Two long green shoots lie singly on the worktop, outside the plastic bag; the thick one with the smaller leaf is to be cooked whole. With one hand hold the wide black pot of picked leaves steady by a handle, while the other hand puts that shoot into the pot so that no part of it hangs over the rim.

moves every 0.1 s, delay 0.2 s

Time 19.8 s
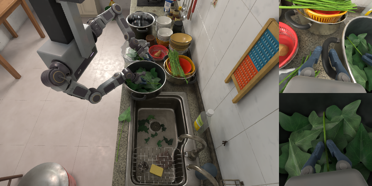C555 R514733436569571513519500402010e429705386 L526719482574557464457500410018e456651541

hold
R499496500
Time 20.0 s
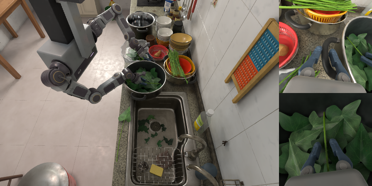C555 R514733436569571513519500402025e429705386 L526719482574557464457500410018e456651541

R498490499500500499500
R496479498
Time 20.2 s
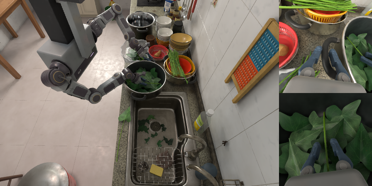C555 R514733436569571513519500402025e429705386 L526719482574557464457500410018e456651541

R495469497500500498500
R493461496500500497500
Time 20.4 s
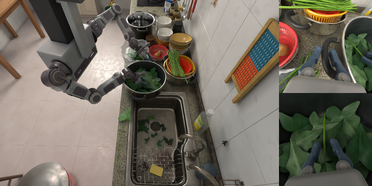C555 R513732435569571513519500402025e429705385 L526719482574557464457500410018e456651541

R491456494500500497540
R488453491501500496540
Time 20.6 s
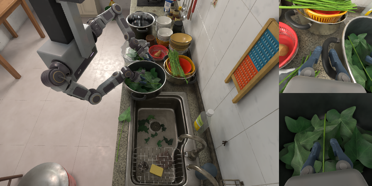C555 R513727435570570513519500402025e429705384 L526719482574557464457500410018e456651541

R486452488501500496540
R483452484501500495540
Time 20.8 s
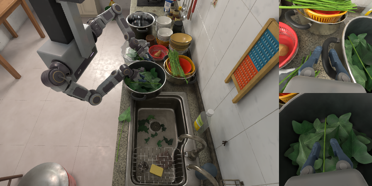C555 R511720434571569514519500402027e430704382 L526719482574557464457500410018e456651541

R481452482501500494535 L499500499500501500514
R480453481501500494500 L499499499
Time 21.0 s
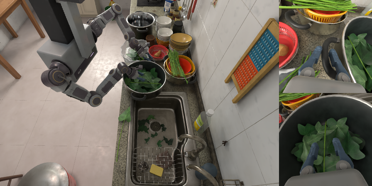C555 R508711431573566514519500402046e431704378 L526719483574557464457500410018e456651541

R480453481501500494500 L498496500
R481455482501500494500 L497489501
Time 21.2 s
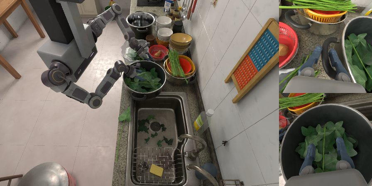C555 R505703429576564515519500402064e432703374 L526719482574557464457500410020e456651542

R482458483501500494500 L496482502
R486467487 L493473503
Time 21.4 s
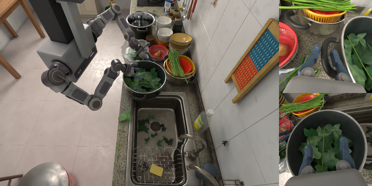C555 R502696426578561515519500402072e433702370 L526718482574557464456500410032e454652543

R489476490500501497500 L490465504500501500500
R494486494 L484458507
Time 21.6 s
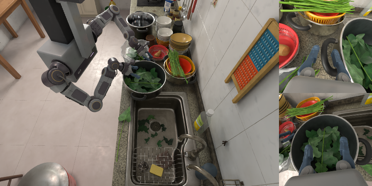C555 R500692424579559516519500402072e433701369 L525715483574557464456500410032e451654544

L480454511501500500540
L476454514
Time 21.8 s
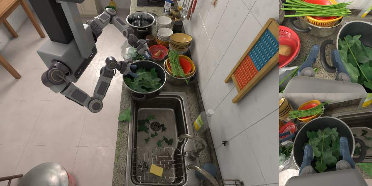C555 R498688422580558515519500402072e434700367 L523710483573557463456499410032e444660545

L475457515
L478465513
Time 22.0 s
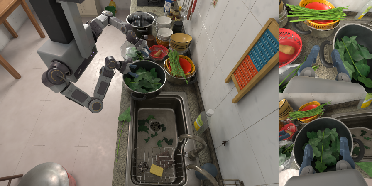C555 R498687422580558515519499402072e435699366 L520703484573557463455499411034e438665546

L484475510
L490485506
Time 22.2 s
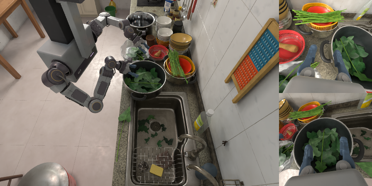C555 R498687422580558515519499402072e435699366 L516696487574557464456500410049e433667546

hold
hold
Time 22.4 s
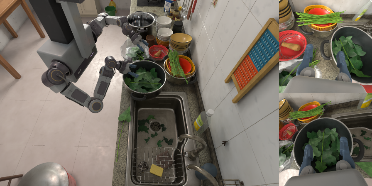C555 R498687422580558515519499402072e435699366 L514692488574557464456500410067e430669546

hold
hold
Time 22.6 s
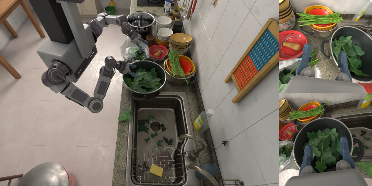C555 R498687422580558515519499402072e435699366 L513691489574557464456500410072e430669546

hold
hold
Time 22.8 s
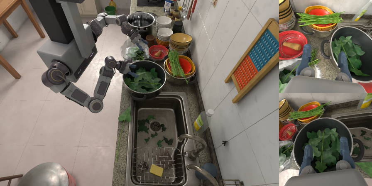C555 R498687422580558515519499402072e435699366 L513691489573558464456500410072e430669546

hold
hold
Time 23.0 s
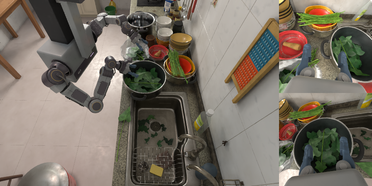C555 R498687422580558515519499402072e435699366 L513691489573558464456500410072e430669546

hold
hold
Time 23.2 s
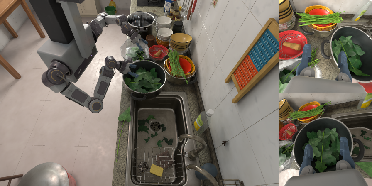C555 R498687422580558515519499402072e435699366 L513691489573558464456500410072e430669546

hold
hold
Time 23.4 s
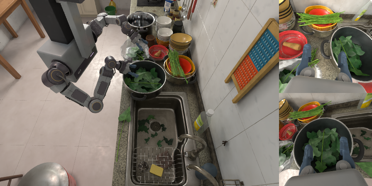C555 R498687422580558515519499402072e435699366 L513691489573558464456500410072e430669546

done
